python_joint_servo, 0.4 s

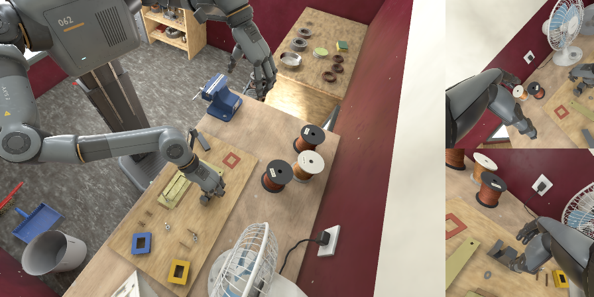R joints 54 36 -67 89 33 -60 58, 657 -33 111, 0 0 -100, 97 23 0, 48, tips 17 15 124, 26 79 125, 6 79 124, -13 40 67. L joints 54 58 -29 119 56 -98 55, 586 181 396, 0 0 -100, -100 0 0, 96, tips 17 13 122, 29 -106 123, 6 -107 125, -18 -107 121. Torso joints 788. Camera 840 -206 790, -32 40 -86, 72 69 5
right.servo_j([0.943, 0.626, -1.163, 1.552, 0.577, -1.048, 1.008])
right.gripper.move(0.048)
right.move_thumb(0.017, 0.015, 0.124)
right.move_index(0.026, 0.079, 0.125)
right.move_middle(0.006, 0.079, 0.124)
right.move_ring(-0.013, 0.040, 0.067)
left.servo_j([0.946, 1.013, -0.502, 2.078, 0.976, -1.713, 0.953])
left.gripper.move(0.096)
left.move_thumb(0.017, 0.013, 0.122)
left.move_index(0.029, -0.106, 0.123)
left.move_middle(0.006, -0.107, 0.125)
left.move_ring(-0.018, -0.107, 0.121)
torso.move(0.788)

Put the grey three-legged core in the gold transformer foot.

right.servo_j([0.934, 0.616, -1.169, 1.535, 0.557, -1.030, 1.013])
right.move_thumb(0.017, 0.014, 0.124)
